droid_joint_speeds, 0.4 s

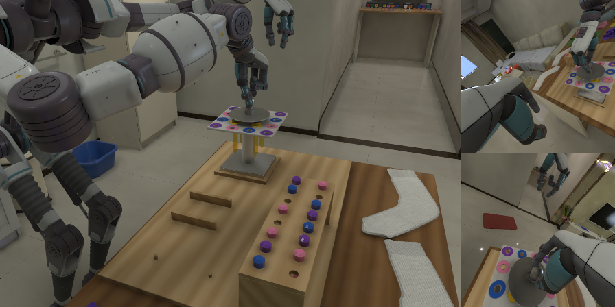R joints 107 19 -70 95 81 -70 -2, 705 172 239, -2 -1 -100, 28 96 -1, 6, tips 8 38 153, 35 75 155, 9 55 87. L joints 84 78 -32 105 90 -77 -2, 672 483 346, 1 0 -100, -91 42 -1, 17, tips 22 -32 153, 23 -85 155, 9 -54 93. Torso joints 411. Base. Camera 1095 -751 571, -39 80 -45, 90 44 -1

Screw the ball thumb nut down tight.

[0.00, 0.00, 0.00, 0.00, 0.00, 0.00, 0.00, 1.00, 0.014, 0.000, -0.002, -0.012, 0.003, 0.001, 0.000, 0.000, 0.000, 0.00, 0.00, 0.00, 0.00, 0.00, 0.00, 0.00, 0.86, 0.000, 0.000, 0.000, 0.000, 0.000, 0.000, 0.000, 0.000, 0.000, 0.000, 0.000, 0.000, 0.000]
